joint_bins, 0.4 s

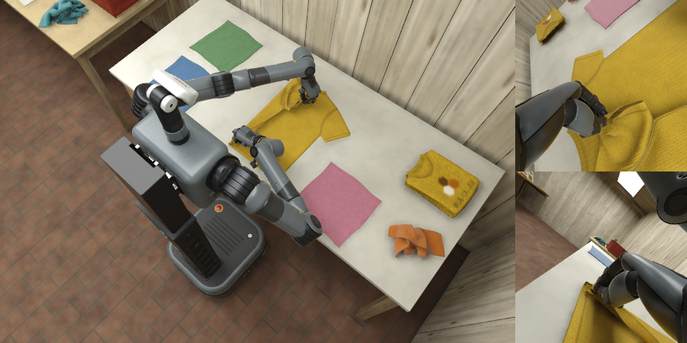R joints 14 50 -58 133 70 -33 -37, 314 58 833, 0 47 -88, -1 88 47, 0, tips 15 50 119, 24 52 124, 6 58 125, -13 50 121. L joints 69 1 -36 34 57 -79 -55, 660 -19 845, -1 32 -95, -2 95 32, 0, tips 17 -45 121, 24 -56 125, 6 -56 124, -13 -49 121. Torso joints 648. Base. Camera -203 -606 2230, 30 32 -90, 67 -74 -4

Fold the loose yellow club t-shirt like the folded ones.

127 130 128 125 143 134 113 0 128 128 128 128 128 128 128 128 128 128 128 128 157 126 34 91 226 158 121 0 128 128 128 128 128 128 128 128 128 128 128 128 128 128 128 128
